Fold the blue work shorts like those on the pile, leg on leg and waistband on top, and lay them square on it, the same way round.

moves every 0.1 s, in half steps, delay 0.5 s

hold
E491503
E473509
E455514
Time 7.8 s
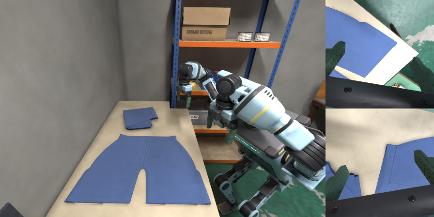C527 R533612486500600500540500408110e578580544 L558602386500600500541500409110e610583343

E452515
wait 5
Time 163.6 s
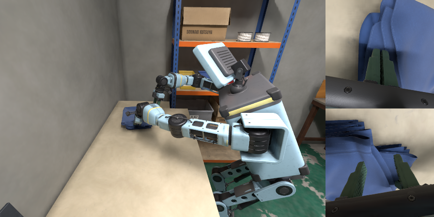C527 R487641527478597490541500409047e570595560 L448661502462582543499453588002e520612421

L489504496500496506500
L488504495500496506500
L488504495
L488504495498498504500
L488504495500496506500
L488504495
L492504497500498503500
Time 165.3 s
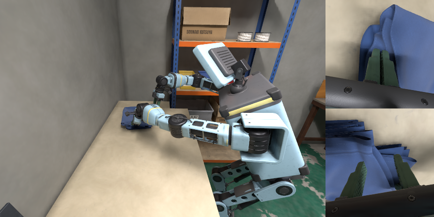C527 R487641527478597490541500409047e570595560 L445660501455579541498453588003e520611420

L528496481512504495506
L537496476513506494500
L543496473515504493506
L540498476515504493500
L534502481513506491505
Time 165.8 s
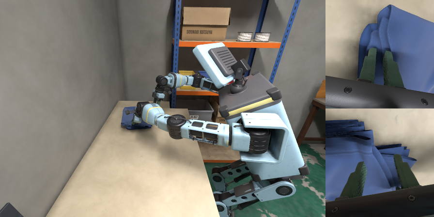C527 R487641528478597490541499409047e570595560 L447657499456579544498451587013e516611413

L528506487515506493500
L525510489513506494500
L520514493513506494500
L517516496512504495500
L513516497510504497500
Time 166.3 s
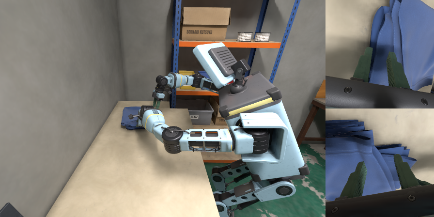C527 R487641527478597490541500409047e570595560 L458657493464575555498440580030e512616393

L510512497510504497500
L505508496
hold
hold
L501500502
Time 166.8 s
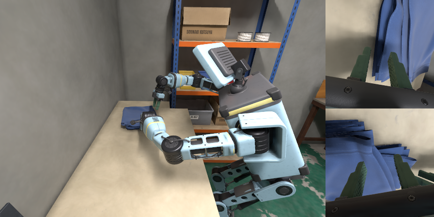C527 R487641527478597490541500409047e570595560 L463660491470570565499431573030e512622385

L502502506
L505504509
L505504509
L505504509
L505504509
L503502510
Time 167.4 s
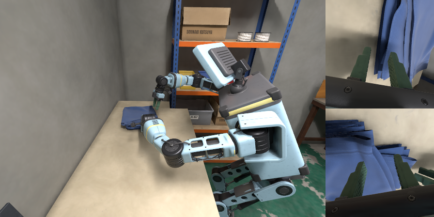C527 R487641527478597490541500409047e570595560 L464661491471568567499429571030e512624384

L502502511
L502502511
L502502511500500500495
L502500511
L501500510
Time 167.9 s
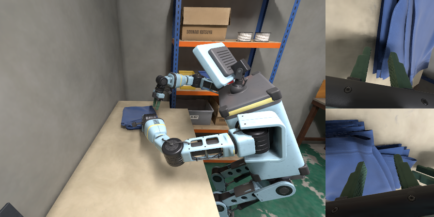C527 R487641527478597490541500409047e570595560 L465662494471568567499430571030e513624386

L498500510
L498500510
L499498508
hold
hold
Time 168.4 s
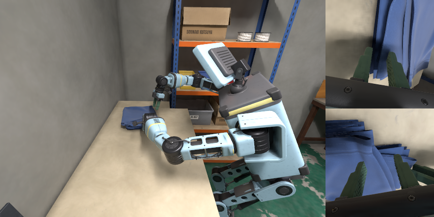C527 R487641527478597490541500409047e570595560 L466663497471568567499430571025e513624389

hold
L500500500502500499497
L500498503502500499493
L498498504
L500496506500500500494
hold
